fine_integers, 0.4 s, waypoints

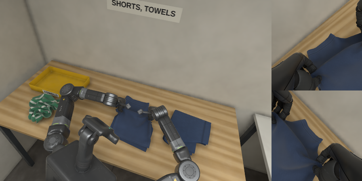R 597 -14 102, -4 5 -100, 78 63 0, 0, tips 16 47 121, 16 61 125, 4 59 125, -12 54 122, -28 55 109. L 525 166 102, 1 -4 -100, -95 -30 0, 1, tips 17 -44 121, 16 -61 125, 4 -58 125, -13 -55 122, -28 -55 109. Base. Camera -36 -334 1010, 59 42 -69, 64 -77 8
59656,-1389,10214,-13265,-27903,-395,0,1558,4665,12090,1626,6128,12518,447,5860,12521,-1232,5414,12203,-2765,5520,10940,52548,16554,10216,25133,-18394,520,53,1731,-4409,12127,1590,-6099,12511,428,-5825,12484,-1273,-5464,12203,-2787,-5511,10926,0,0,0

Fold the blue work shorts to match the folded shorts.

59666,-1393,14454,-13268,-27885,-384,0,2003,7408,10474,1976,3854,11594,499,4810,11978,-1212,5423,12173,-2754,5563,10942,52523,16499,14431,25137,-18385,490,0,2038,-7212,10521,1930,-3793,11535,489,-4844,12051,-1218,-5429,12198,-2780,-5506,10928,5,-11,0
